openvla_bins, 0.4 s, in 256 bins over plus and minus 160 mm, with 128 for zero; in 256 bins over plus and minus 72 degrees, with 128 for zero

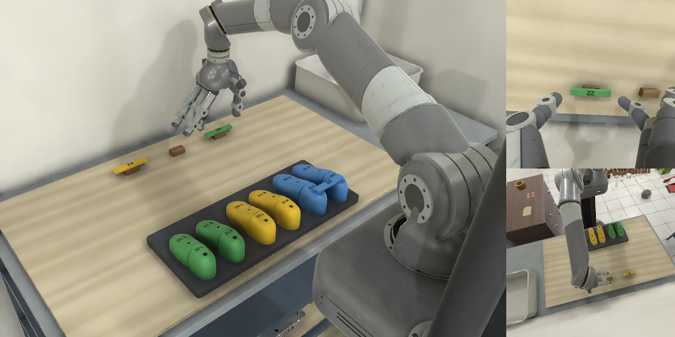R -97 -145 1386, -4 80 59, -76 36 -54, 102, tips 0 -64 176, 30 124 158, 0 61 178, -30 121 161. Base. Camera 781, 3 -81 -59

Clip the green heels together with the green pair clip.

127 136 134 128 128 128 170 128 128 128 128 128 128 128 128 128 128 131 126 128 128 128
